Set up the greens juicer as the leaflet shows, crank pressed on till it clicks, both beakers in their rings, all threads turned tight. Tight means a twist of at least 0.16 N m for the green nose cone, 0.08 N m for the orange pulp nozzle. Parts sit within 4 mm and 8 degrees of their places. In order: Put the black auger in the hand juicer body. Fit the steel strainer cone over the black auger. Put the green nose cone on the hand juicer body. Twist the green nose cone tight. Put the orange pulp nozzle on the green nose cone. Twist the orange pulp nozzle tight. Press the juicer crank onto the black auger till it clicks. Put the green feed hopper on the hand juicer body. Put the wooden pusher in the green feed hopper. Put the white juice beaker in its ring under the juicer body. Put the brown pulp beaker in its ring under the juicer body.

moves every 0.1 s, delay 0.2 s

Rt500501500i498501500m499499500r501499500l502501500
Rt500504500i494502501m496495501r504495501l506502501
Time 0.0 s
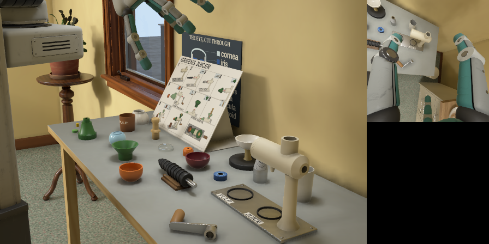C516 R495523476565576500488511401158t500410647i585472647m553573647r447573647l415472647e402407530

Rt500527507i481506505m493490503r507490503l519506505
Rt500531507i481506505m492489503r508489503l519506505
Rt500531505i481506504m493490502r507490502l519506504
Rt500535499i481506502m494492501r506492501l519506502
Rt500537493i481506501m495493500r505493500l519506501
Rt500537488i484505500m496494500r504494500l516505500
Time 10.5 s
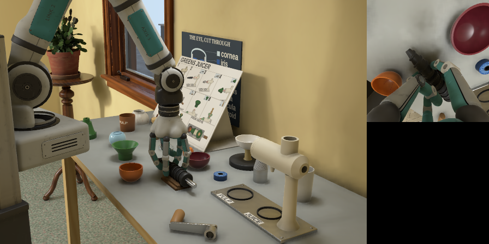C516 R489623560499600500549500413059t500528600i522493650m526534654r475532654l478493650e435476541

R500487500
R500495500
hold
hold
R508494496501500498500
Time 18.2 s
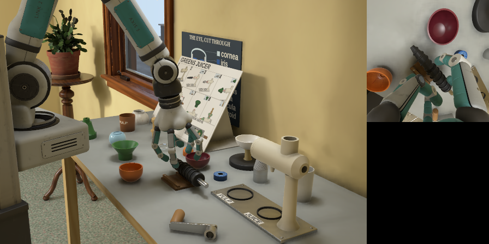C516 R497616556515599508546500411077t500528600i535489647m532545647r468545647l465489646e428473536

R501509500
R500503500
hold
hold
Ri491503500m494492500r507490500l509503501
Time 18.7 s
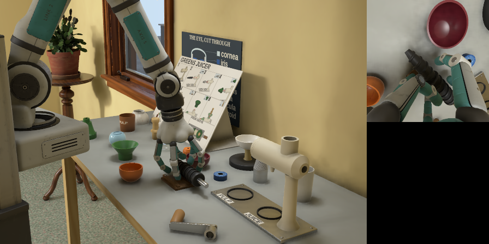C516 R498624557515599508546500411077t500528600i535489647m532545647r468545647l465489646e436476538

Ri492503501m496494503r504494503l508503501
Ri492503501m496494503r504494503l508503501
Ri492503501m496494503r505494503l508503501
Ri492502500m495494502r505494502l508502500
R500499499i491503500m494492501r506493501l509503499
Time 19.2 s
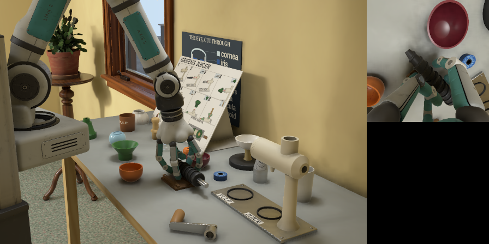C516 R498624557515598508546500411067t500528600i527491648m528539649r472538649l473491648e436476538

Ri490503498m494493501r506492500l511503497
Ri490504498m494493501r506492500l511504497
Ri488504496m492493500r507492500l512504496
Rm491493499r509492499
Rm492494499r509494499
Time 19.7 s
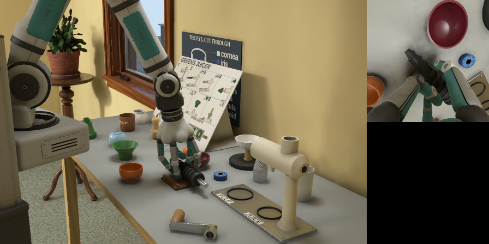C516 R498624557515598508546500411058t500528600i522493650m526533653r475531652l479493649e436476538

Rm492495499
R499498500
R499489500
R500478500
R500474499
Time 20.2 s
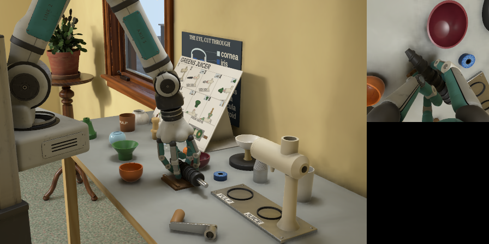C516 R498623557515599508546500411057t500528600i522493650m525533653r476530653l479493649e436475538

R499477499
R499486499
hold
hold
hold
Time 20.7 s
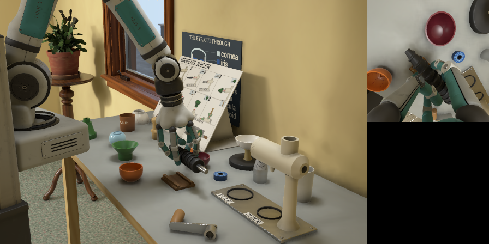C516 R498613557515598509546501411056t500528600i522493650m525533653r476530653l479493649e427472536

R507494498500499498500
R513488496500499497500
R513487495
R511490495501500498500
R511490495501500497500
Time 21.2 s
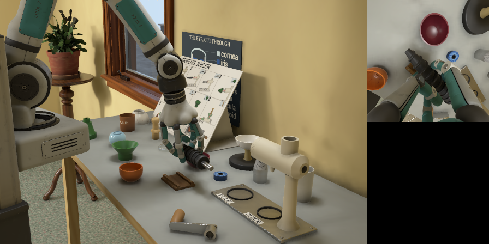C516 R501610556517598509547500412057t500528600i522493650m525533653r476530653l479493649e426472535

R511489496501499497500
R511489496
R511490496501500498500
R512490496501500497500
R511489495501500497500
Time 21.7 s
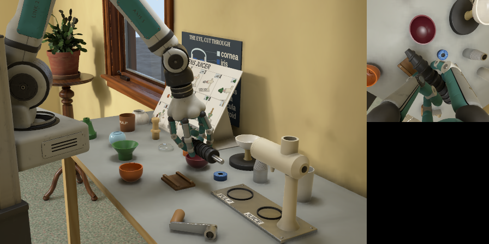C516 R508605554521597511547500412057t500528600i522493650m525533653r476530653l479493649e425471534

R511489495500499498500
R511490496500499498500
R510490496501500498500
R510490496501500497500
R511490496
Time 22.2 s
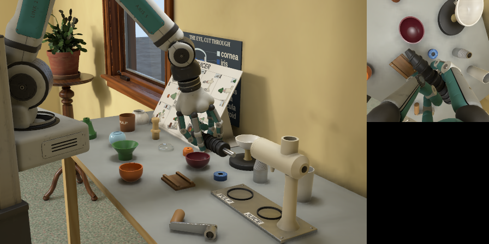C516 R514600552525596513548499412056t500528600i522493650m525533653r476530653l479493649e424471533

R511490496501499498500
R510490496501499498500
R510489496501500497500
R511490494
R511492492500500498500
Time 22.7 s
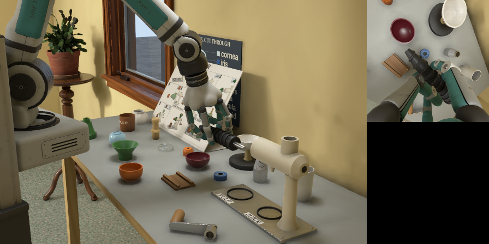C516 R520595551528595515549499413057t500528600i522493650m525533653r476530653l479493649e424471532

R511495487
R509497484
R505498488
hold
hold
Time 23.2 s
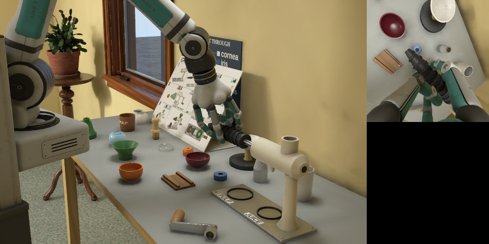C516 R526592545530594515549498413057t500528600i522493650m525533653r476530653l479493649e426472531

R499499500
R500499498
R504499490
R509499481501500500500
R511499477
